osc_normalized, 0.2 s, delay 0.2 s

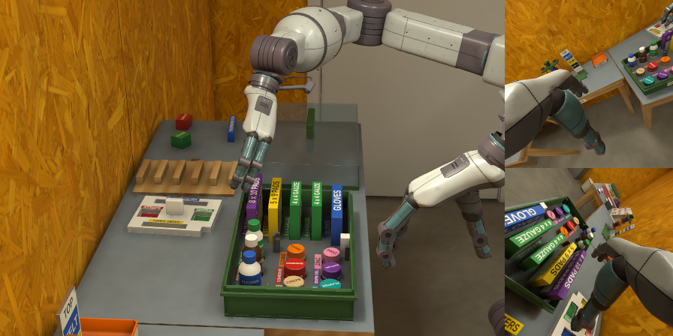R 810 -45 157, 38 -3 -92, 8 100 0, 119, tips 22 -25 146, 30 141 147, 5 141 148. L 543 500 273, 0 0 -100, -100 0 0, 119, tips 21 14 152, 30 -130 154, 6 -130 154. Base. Camera 848 1505 913, -3 -90 -44, -100 5 -2

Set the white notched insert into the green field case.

[0.258, -0.107, -0.062, 0.000, 0.028, -0.055, -0.97, -0.001, 0.031, 0.017, 0.000, -0.040, 0.012, 0.000, -0.044, 0.007, 0.000, 0.000, 0.000, 0.000, 0.000, 0.000, -1.00, 0.000, 0.000, 0.000, 0.000, 0.000, 0.000, 0.000, 0.000, 0.000, 0.000, 0.000, 0.000]
